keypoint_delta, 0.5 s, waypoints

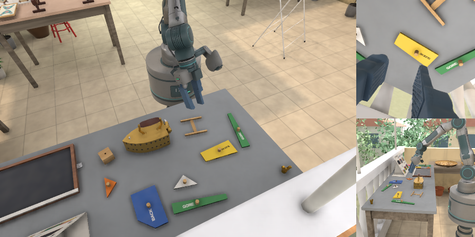R 59 563 583, 27 91 -31, 74 1 67, 35. Base. Camera 793, -3 75 66, 100 4 0

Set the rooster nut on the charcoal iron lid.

R702500409490495490448519516 B500500500
